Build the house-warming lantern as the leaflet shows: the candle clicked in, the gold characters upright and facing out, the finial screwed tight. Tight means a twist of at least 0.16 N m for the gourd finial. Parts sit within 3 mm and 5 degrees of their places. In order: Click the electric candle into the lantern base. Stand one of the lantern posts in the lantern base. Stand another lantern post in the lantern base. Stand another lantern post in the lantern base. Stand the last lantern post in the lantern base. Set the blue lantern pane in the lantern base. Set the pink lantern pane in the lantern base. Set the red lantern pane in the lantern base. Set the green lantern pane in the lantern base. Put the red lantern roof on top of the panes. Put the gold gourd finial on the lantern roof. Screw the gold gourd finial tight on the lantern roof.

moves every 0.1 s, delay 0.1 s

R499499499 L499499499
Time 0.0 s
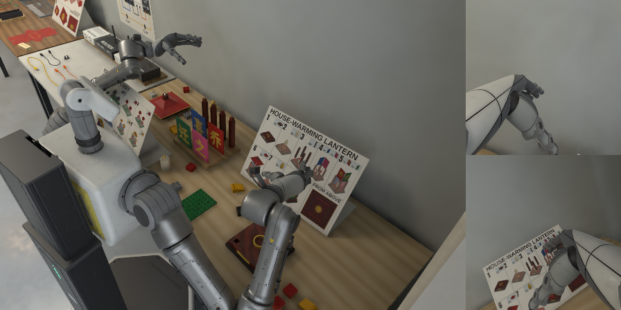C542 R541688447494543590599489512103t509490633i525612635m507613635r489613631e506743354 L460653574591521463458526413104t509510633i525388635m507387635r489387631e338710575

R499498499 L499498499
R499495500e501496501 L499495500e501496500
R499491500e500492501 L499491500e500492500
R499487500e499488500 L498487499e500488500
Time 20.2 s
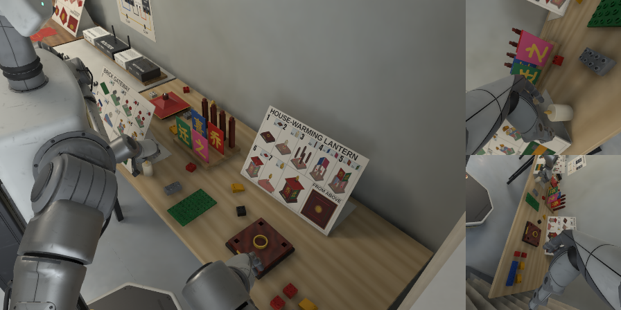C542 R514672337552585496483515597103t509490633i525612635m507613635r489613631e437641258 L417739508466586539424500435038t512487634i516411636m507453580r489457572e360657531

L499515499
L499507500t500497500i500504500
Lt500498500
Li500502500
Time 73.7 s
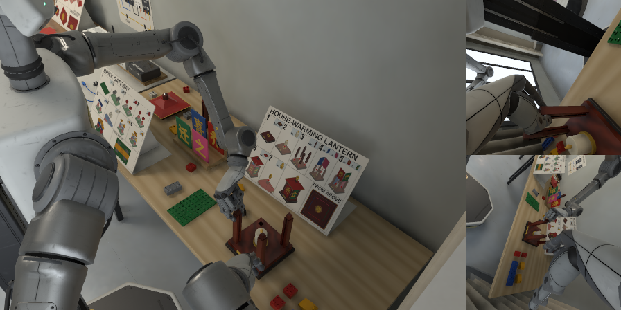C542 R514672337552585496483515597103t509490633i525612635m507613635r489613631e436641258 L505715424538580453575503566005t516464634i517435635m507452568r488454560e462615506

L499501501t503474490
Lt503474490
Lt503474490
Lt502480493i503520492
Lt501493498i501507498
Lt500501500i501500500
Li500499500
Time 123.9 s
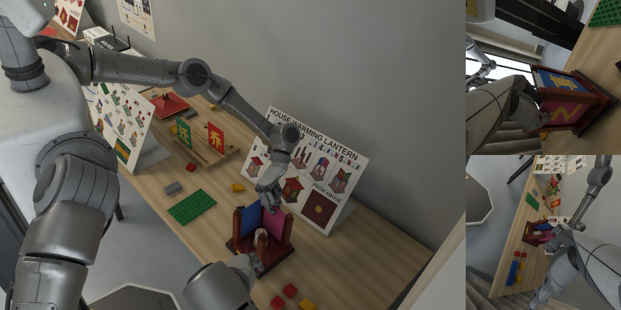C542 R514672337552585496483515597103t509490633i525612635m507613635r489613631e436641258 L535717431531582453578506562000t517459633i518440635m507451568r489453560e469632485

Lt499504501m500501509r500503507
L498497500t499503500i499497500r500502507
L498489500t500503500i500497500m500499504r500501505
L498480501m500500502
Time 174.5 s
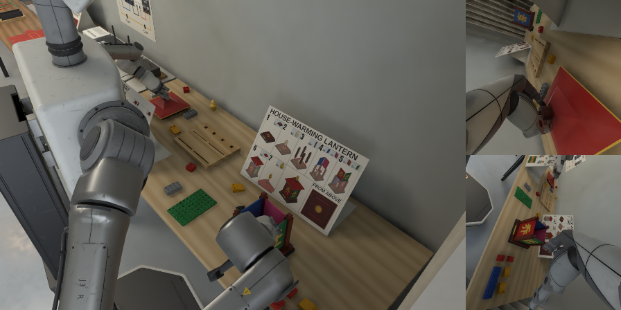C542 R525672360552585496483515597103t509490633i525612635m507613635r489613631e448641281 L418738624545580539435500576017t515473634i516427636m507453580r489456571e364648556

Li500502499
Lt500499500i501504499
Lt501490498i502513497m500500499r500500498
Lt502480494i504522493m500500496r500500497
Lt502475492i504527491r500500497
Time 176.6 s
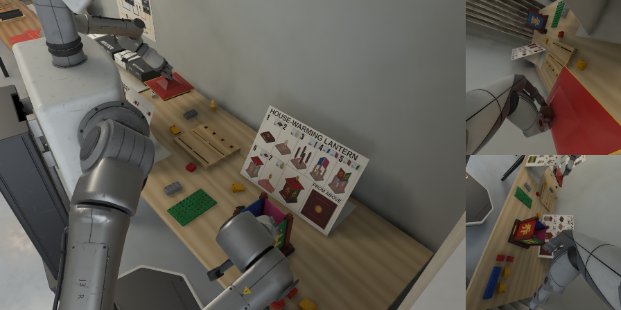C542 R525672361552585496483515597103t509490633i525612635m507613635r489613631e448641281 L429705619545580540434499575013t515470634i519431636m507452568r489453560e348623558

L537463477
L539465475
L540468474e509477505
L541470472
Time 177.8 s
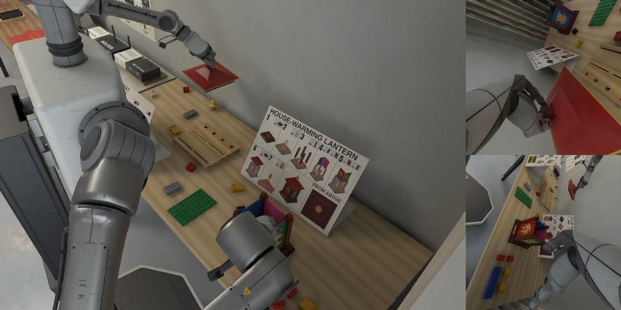C542 R525672360552585496483515597103t509490633i525612635m507613635r489613631e448641281 L482672582545580539435500576013t515470634i519431636m507452568r489453560e363604566

L537486458t507474492
L536486458t507474491
L534487457t508474491i502525490
L532488455t508475491
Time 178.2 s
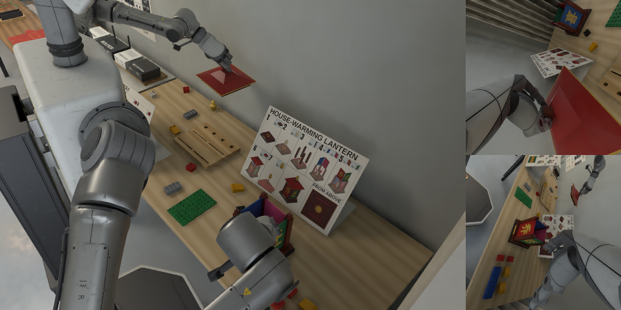C542 R525672360552585496483515597103t509490633i525612635m507613635r489613631e448641281 L498667564545580539435500576013t515470634i519431636m507452568r489453560e374613569

L530490454t508475491
L529490452t508475492
L526492451t508475492
L525492450t509475492
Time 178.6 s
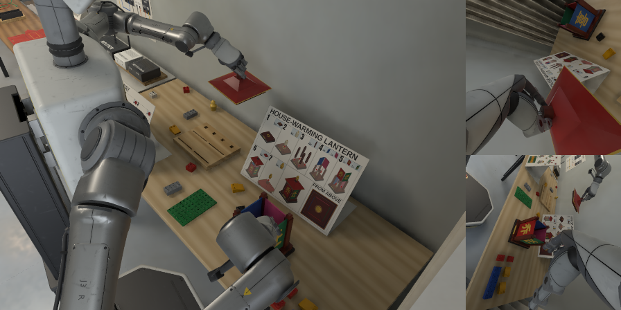C542 R525672360552585496483515597103t509490633i525612635m507613635r489613631e448641281 L509664547545580539435500576013t515470634i519431636m507452568r489453560e385622569

L522494448t509475492
L520495447t509475492
L517497446t509475492
L515497447t509474492
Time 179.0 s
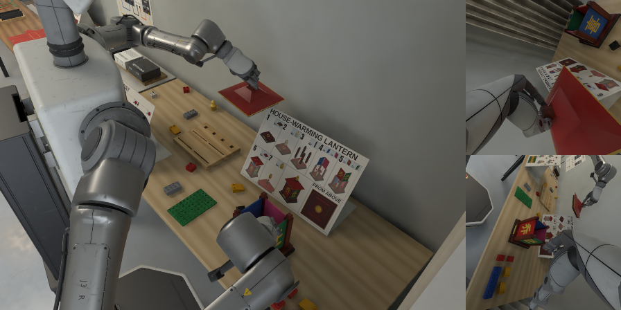C542 R525672360552585496483515597103t509490633i525612635m507613635r489613631e448641281 L520662523545580539435500576013t515470634i519431636m507452568r489453560e407635565

L513498446500501500500t509474491
L511498445t510474491
L509500444t510474491
L506501444t510474491
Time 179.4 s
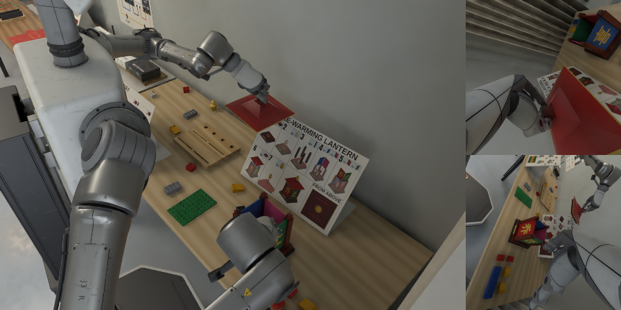C542 R525672360552585496483515597103t509490633i525612635m507613635r489613631e448641281 L526663500545580539435499576012t515470634i519431636m507452568r489453560e426643557

L504502444t510474491
L503503444t510475491
L501504444t511475491
L500505445t511475491
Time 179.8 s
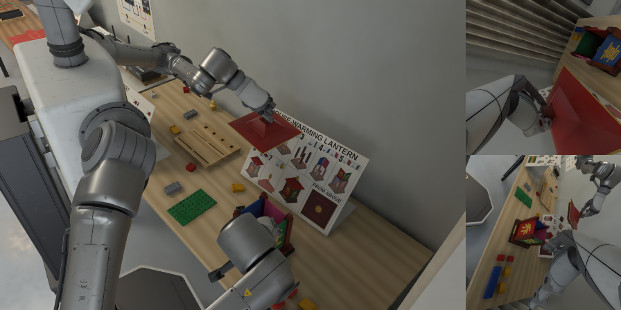C542 R525672360552585496483515597103t509490633i525612635m507613635r489613631e448641281 L528664476545580539435499576012t515470634i519431636m507452568r489453560e443651544

L498507445t511475492
L497509445t511475492
L495510445t511475492
L494511446t511475491
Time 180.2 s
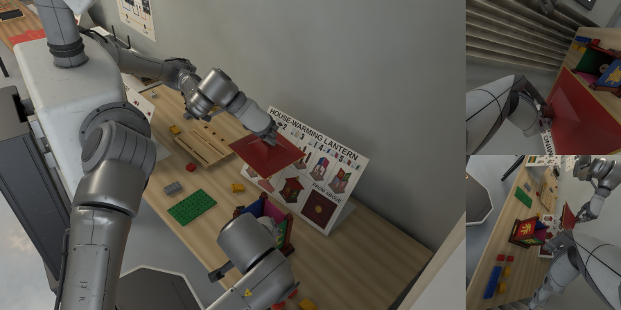C542 R525672360552585496483515597103t509490633i525612635m507613635r489613631e448641281 L528669453545580539435499576012t515470634i519431636m507452568r489453560e456657527

L494514447t512474491
L493517449t512474491
L493519455t512474491
L493521461t512475491
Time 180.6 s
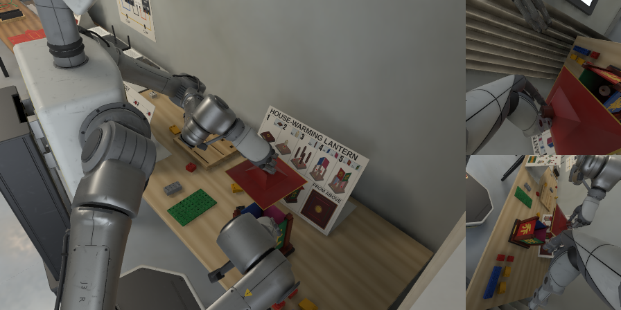C542 R525672360552585496483515597103t509490633i525612635m507613635r489613631e448641281 L526676431545580540435499576012t515470634i519431636m507452568r489453560e462663509

L495522471t512475491
L496522479t513474491
L497518488t513475491
L497514494t513475491
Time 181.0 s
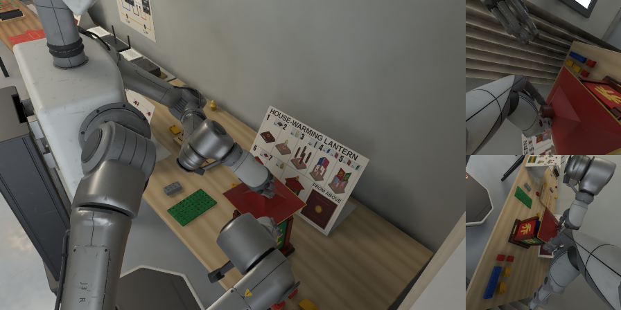C542 R525672360552585496483515597103t509490633i525612635m507613635r489613631e448641281 L525686421545580540435499576012t515470633i519431636m507452568r489453560e462668501

L497508499t513475491
L498502500t513475491
Lt513475491
Lt513475491
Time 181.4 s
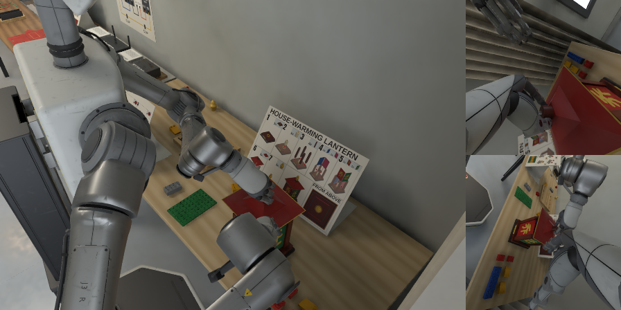C542 R525672360552585496483515597103t509490633i525612635m507613635r489613631e448641281 L525688421545580539435499576012t515469633i519430636m507452568r489453560e461669501

Lt513475491
Lt513475491
Lt513475491
Lt513475491
L498498501t513475491
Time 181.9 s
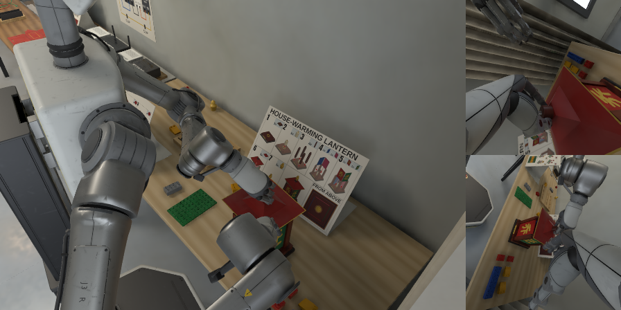C542 R525672360552585496483515597103t509490633i525612635m507613635r489613631e448641281 L525688421545580539435500576012t515469633i519430636m507452568r489453560e461669501

L498498502t513475491
Lt513475491
Lt513475491
Lt513475491
Lt513475491
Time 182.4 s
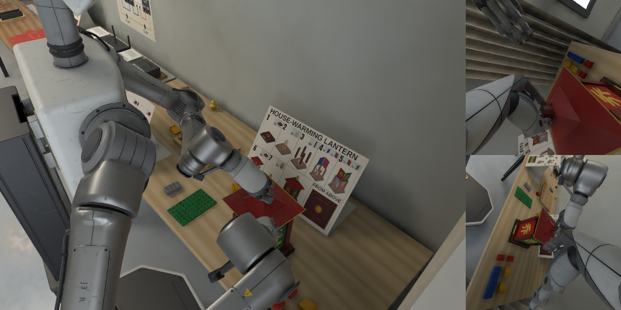C542 R525672360552585496483515597103t509490633i525612635m507613635r489613631e448641281 L525688421545580539435500576012t515469633i519430636m507452568r489453560e461669502

L498499500499500499500t513475491
L497501501498499498500t513475491
L497502501497498497500t513475492
L497502500497498497500t513475492
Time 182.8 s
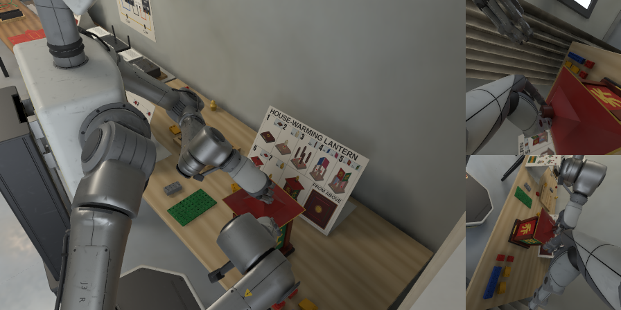C542 R525672360552585496483515597103t509490633i525612635m507613635r489613631e448641281 L524689422546580538435502576012t515469633i519430636m507452568r489453560e459670502

L498501500498498497500t513475491
Lt513475491
Lt513475491
Lt513475491
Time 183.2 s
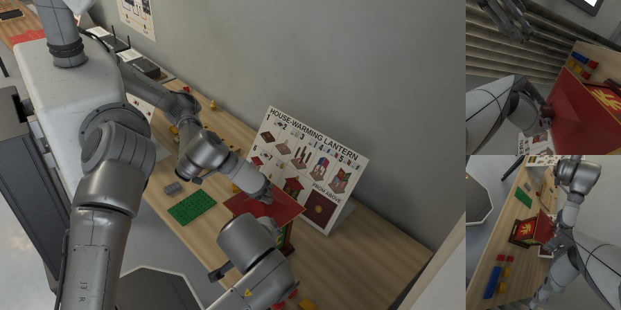C542 R525672360552585496483515597103t509490633i525612635m507613635r489613631e448641281 L524689422548579537433506574012t515470633i519430636m507452568r489453560e458672502

Lt513475491
Lt513475491
Lt513475492
L498499500499500500500t513475492
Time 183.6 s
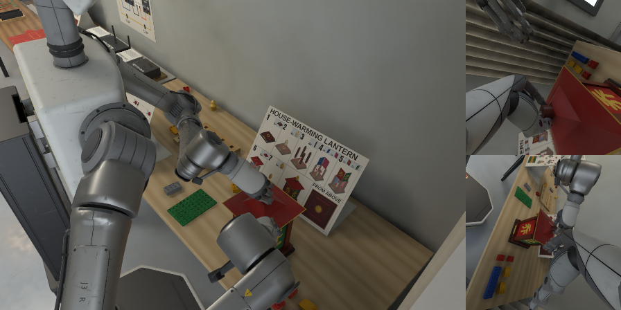C542 R525672360552585496483515597103t509490633i525612635m507613635r489613631e448641281 L524689422548579537433506574012t515469633i519430636m507452568r489453560e458672502

L499500500t513475492
L499501500t513475491
L499502500t513475491
L498502500t513475491
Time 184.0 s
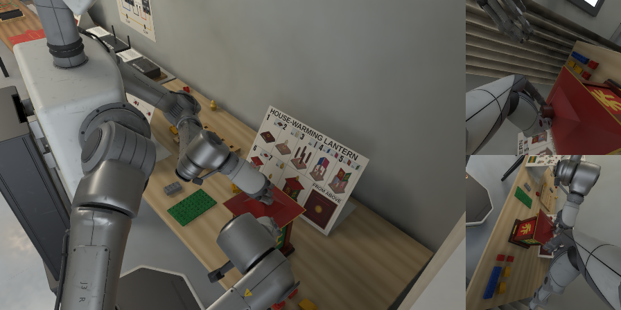C542 R525672360552585496483515597103t509490633i525612635m507613635r489613631e448641281 L524690422548580537433506574012t515470633i519431636m507452568r489453560e457672502

L498503500t513475491
L498504500t513475492
L498505500t513475492
L498506500t513475492
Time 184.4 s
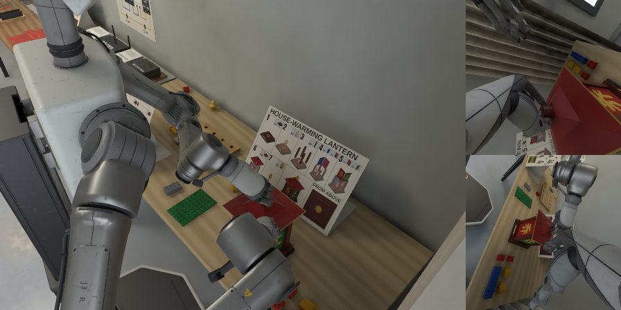C542 R525672360552585496483515597103t509490633i525612635m507613635r489613631e448641281 L524692421548580537433506574012t515470633i519430636m507452568r489453560e456673502

L499506500t513475491
L499504501t513475491
Lt513475491
Lt513475492
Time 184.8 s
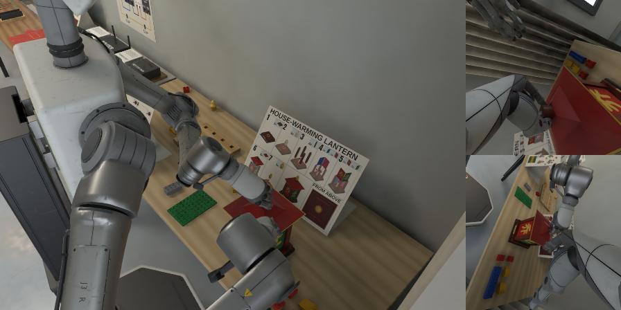C542 R525672360552585496483515597103t509490633i525612635m507613635r489613631e448641281 L524695421548580537433506574012t515469633i519430636m507452568r489453560e455674502

Lt513475492
Lt513475492
L498500500t507487497i500513496
Lt500500499i500501500
Lt500501500i500499500
L499500501
Lt500501500i501500500
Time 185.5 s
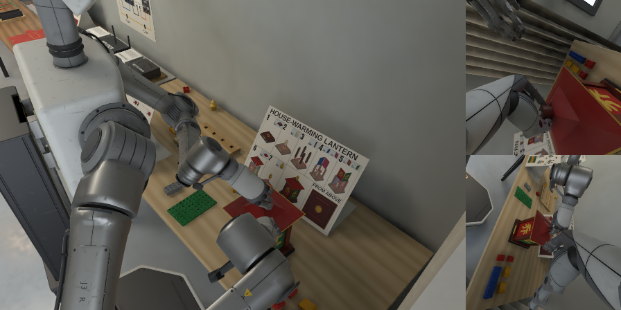C542 R525672360552585496483515597103t509490633i525612635m507613635r489613631e448641281 L524695421548580537433506574015t515472633i518428636m507452568r489453560e455674502

Li501500500
Lt499504500i500495500m500500501
Lt499506500i499492499m500501506r500502505
Lt499505500i498493499
Lt500502501i498497500m500500506r500501506
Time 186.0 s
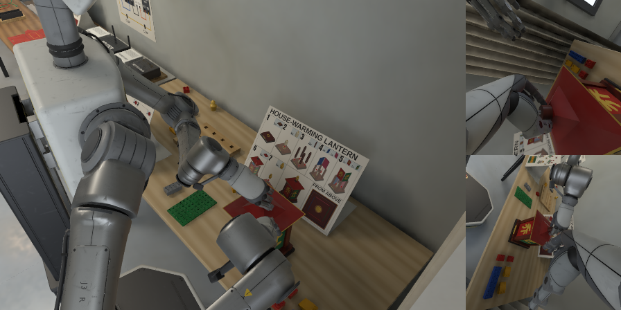C542 R525672360552585496483515597103t509490633i525612635m507613635r489613631e448641281 L524695421548580537433506574022t514476633i519422636m507452571r489454563e455674502

L499494500t499502501i498498500m500500506r500501506e504495500
L499485500t500503500i499497500m500500506r500501505e508491500
L499476505499499501500r500502504
L501472512499497501500t500502500r500501502
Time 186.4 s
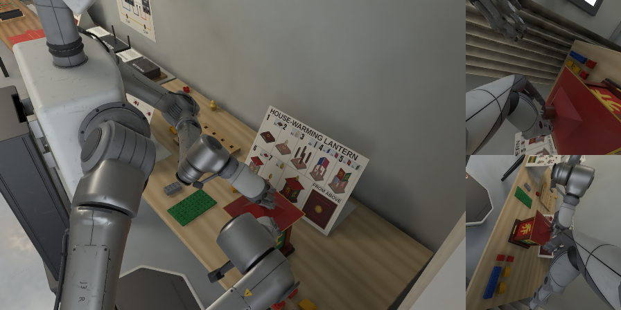C542 R525672360552585496483515597103t509490633i525612635m507613635r489613631e448641281 L524691422548580536433506574027t514479634i516419635m507453579r489456570e457671503

L503474524499494502500
L506479539498491503500
L505487537498492503500
L502494520
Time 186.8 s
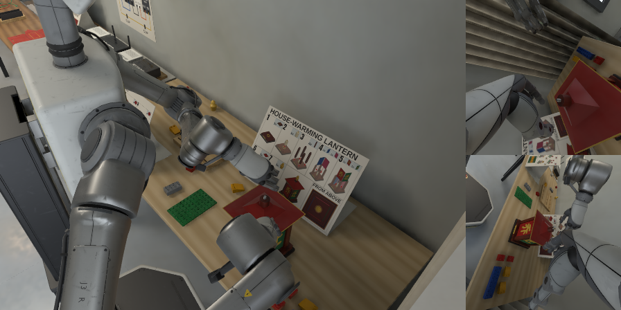C542 R525672360552585496483515597103t509490633i525612635m507613635r489613631e448641281 L526682434541583538426506567029t513480634i516417635m507453580r489457571e457669509

hold
hold
hold
L498499501
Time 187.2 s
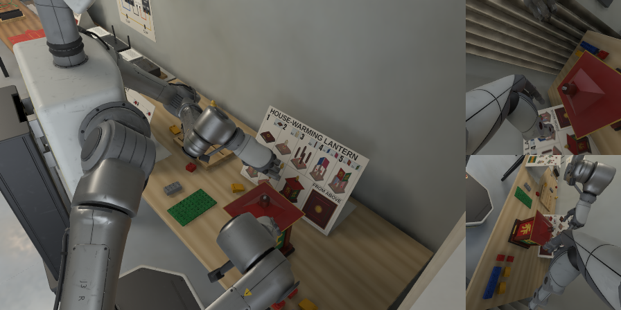C542 R525672360552585496483515597103t509490633i525612635m507613635r489613631e448641281 L527681436540583539425505566029t513480634i516417635m507453580r489457571e457669510

hold
Lt499503501i500496501m499500505
Lt498512501i503487502m499495524
Lt496522500i505476500m498471547
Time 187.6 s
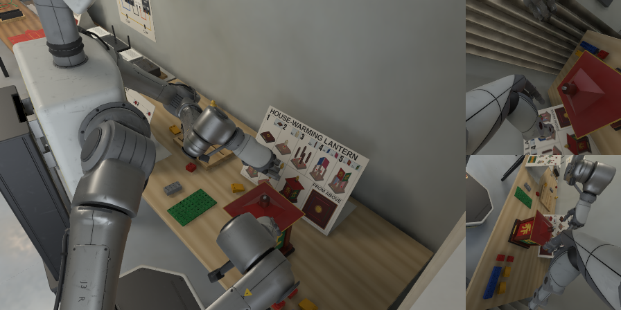C542 R525672360552585496483515597103t509490633i525612635m507613635r489613631e448641281 L527681436540583539425505566032t513482635i516415636m507453583r489457571e457669510

Lt496525498i507479499m499444548
L499499500t497519498i507484498m499445531
Li505492498m503464508
Li502496499m502483500
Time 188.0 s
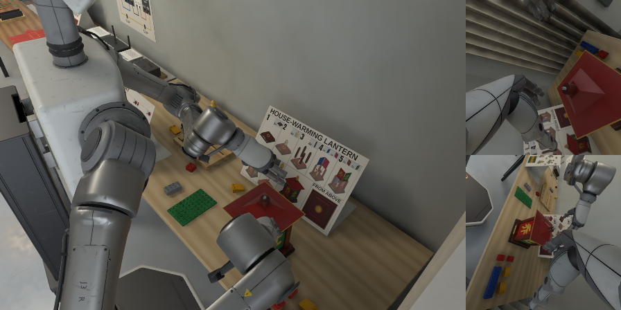C542 R525672360552585496483515597103t509490633i525612635m507613635r489613631e448641281 L527681436540583539425505566092t509507634i523391636m505405635r489457571e457669510

hold
Le502497501
Lm500498500e509485509
Le518470517
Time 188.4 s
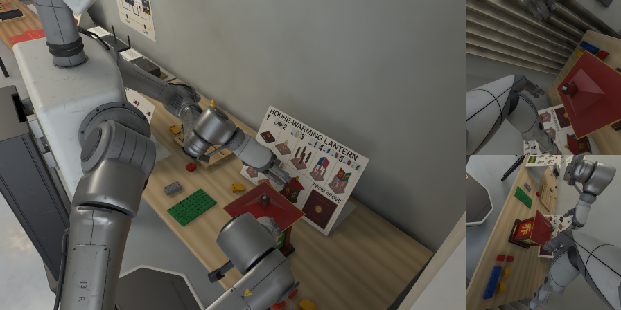C542 R525672360552585496483515597103t509490633i525612635m507613635r489613631e448641281 L527681436540583539425505566104t509510633i525390636m507388635r489457571e457668510

Le522460519
Le522457518
L499499500499500500500e522455513
L498499500e521454510
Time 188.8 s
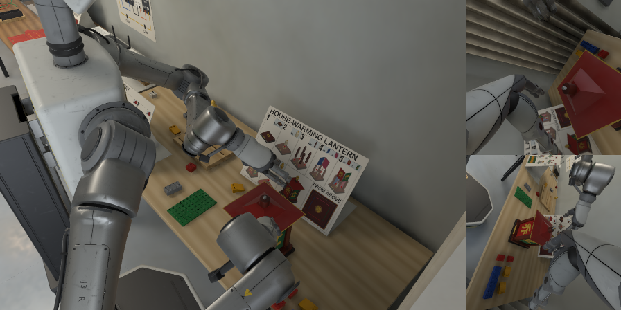C542 R525672360552585496483515597103t509490633i525612635m507613635r489613631e448641281 L527681436540583539425506566104t509510633i525390636m507387635r489457571e467649519

Le516463506
hold
hold
hold
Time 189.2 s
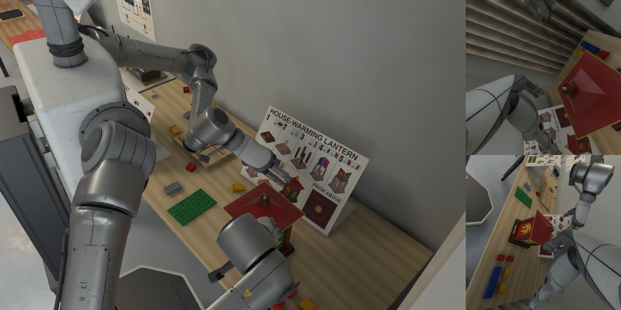C542 R525672360552585496483515597103t509490633i525612635m507613635r489613631e448641281 L527681436540583539425506566104t509510633i525390636m507387635r489457571e471639520

L502495523499495501500t501495501i500499500m500503501
L506492546498490503500t501492501i500503500m500506500e485491529
L507491558497488503500t502490501i500506500m500510500e479489537
L506492558496489503500t502490500i500509500m500511500e477490535
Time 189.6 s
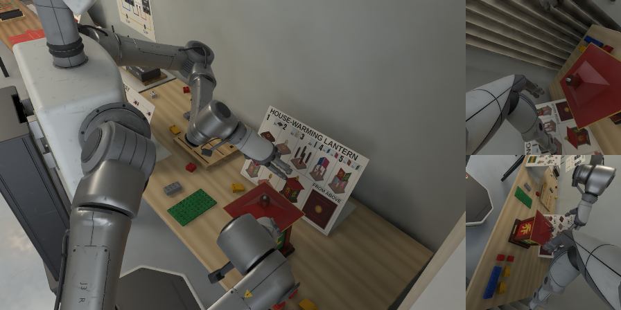C542 R525672360552585496483515597103t509490633i525612635m507613635r489613631e448641281 L528680445536584540420505560099t509506634i525391636m507390636r489457571e468638526

L504494558496489503500t502490500i500510499m500511500e474491534
L503494557496488503500t502490500i500510500m500511500e473491532
L502495557496488502500t502490500i500510500m500511500e472492529
L501496557496488502500t502491500i500510500m500511500e472490528
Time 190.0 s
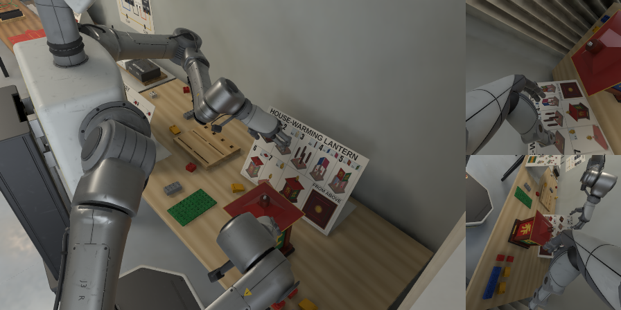C542 R525672360552585496483515597103t509490633i525612635m507613635r489613631e448641281 L530677470525588540411505546074t511493634i525403635m507404635r489457571e457634541

L499496558496488502500t501497500i500504500m500505500e471490526
L498497558496489502500t500497500i500504500m500504500
L496497558496489502500t500499500i500501500m500501500
L494497557496488501500t500491499i500505499m500505499r500500498
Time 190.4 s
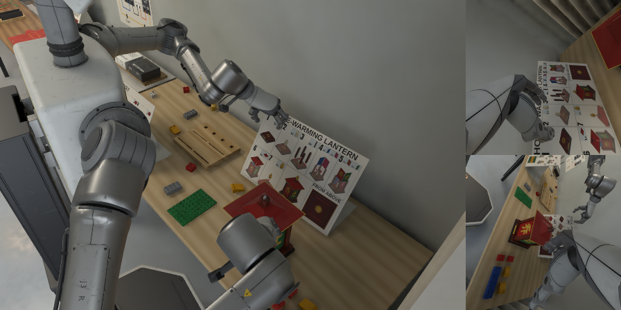C542 R525672360552585496483515597103t509490633i525612635m507613635r489613631e448641281 L530676497515592537404504528057t513486634i525412636m507413635r489457571e440629555

L492498557496488501500t500499500i501502500m500501500r500500501
L491499557496489501500t500494500i500504500m500503500r499500500e469489517
L489499557496489501500t499503500i500499500m500498500r500500501e468488516
L487499557496488501500e468490514
